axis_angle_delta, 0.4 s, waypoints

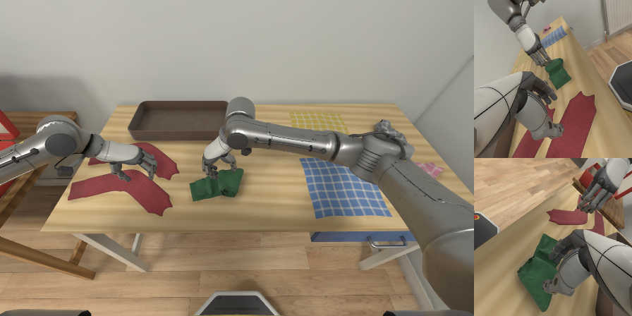R 531 46 911, 4 -24 -97, -10 96 -25, 45, tips 13 20 134, 25 81 136, 7 81 136, -12 81 131. L 497 317 933, 1 1 -100, -28 96 1, 52, tips 13 -17 134, 25 -85 136, 7 -85 135, -12 -85 131. Base. Head 0 50. Camera 132 2 1467, 64 0 -77, 0 -100 0

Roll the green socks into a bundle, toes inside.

right position: 0.3 -4.0 0.2; rotation: 0.99 0.09 -0.13 27.1; gripper: 4.5; thumb: 0.0 0.0 0.0; index: 0.0 -0.1 0.0; ring: 0.0 0.0 0.0
left position: 0.0 0.0 0.0; rotation: 0.96 0.27 0.04 0.1; gripper: 5.2; thumb: 0.0 0.1 0.0; index: 0.0 0.1 -0.1; middle: -0.1 0.1 0.0; ring: 0.0 0.0 0.1
base: 0.0 0.0 0.0
